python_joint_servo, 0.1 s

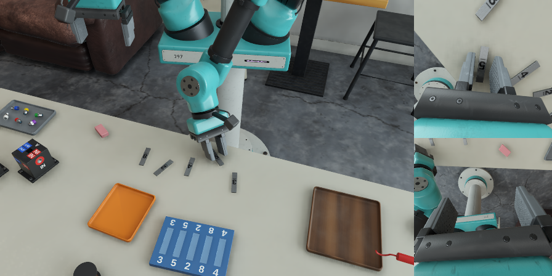R joints -16 23 98 -21 66 26, 591 -219 314, 0 0 -100, 0 -100 0, 94. L joints -22 54 115 -93 43 141, 634 24 20, 40 29 -87, 58 -82 0, 26. Camera 1221 77 687, -69 -9 -72, -12 99 -1
right.servo_j([-0.273, 0.407, 1.707, -0.370, 1.152, 0.446])
right.gripper.move(0.094)
left.servo_j([-0.376, 0.951, 2.011, -1.624, 0.747, 2.464])
left.gripper.move(0.026)

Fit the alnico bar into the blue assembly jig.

left.servo_j([-0.375, 0.953, 2.011, -1.626, 0.747, 2.466])
left.gripper.move(0.000)
